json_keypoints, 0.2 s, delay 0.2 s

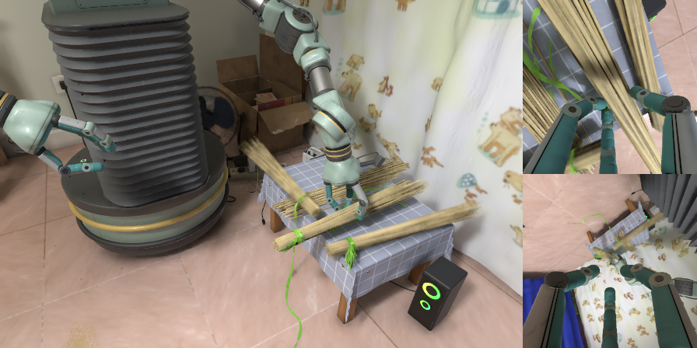R 449 -120 529, 13 76 -64, -40 63 67, 36, tips 0 -26 147, 22 13 147, -22 13 147. L 593 389 292, 23 15 -96, 97 3 23, 28, tips 0 41 147, 8 -9 147, -8 -9 147. Camera 1063 -102 834, -74 38 -56, 47 88 -2
{"right": {"points": [433.6, -210.6, 606.0, 460.5, -137.4, 510.6, 438.3, -102.1, 547.8], "thumb": [0.0, -26.0, 146.9], "index": [22.4, 13.1, 146.9], "middle": [-22.4, 13.1, 146.9]}, "left": {"points": [565.4, 371.0, 407.3, 616.1, 389.6, 297.4, 569.3, 388.3, 286.2], "thumb": [0.0, 41.5, 146.8], "index": [7.9, -9.4, 146.6], "middle": [-8.1, -9.4, 146.9]}}

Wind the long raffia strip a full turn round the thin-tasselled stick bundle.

{"right": {"points": [433.6, -210.9, 605.9, 460.6, -137.8, 510.4, 438.2, -102.2, 547.8], "thumb": [0.0, -26.3, 146.9], "index": [22.6, 13.4, 147.0], "middle": [-22.6, 13.4, 147.0]}, "left": {"points": [565.6, 371.3, 419.1, 609.0, 389.6, 307.4, 576.8, 388.7, 299.7], "thumb": [0.0, 11.7, 136.4], "index": [-5.3, 10.4, 134.6], "middle": [6.8, 8.0, 135.1]}}
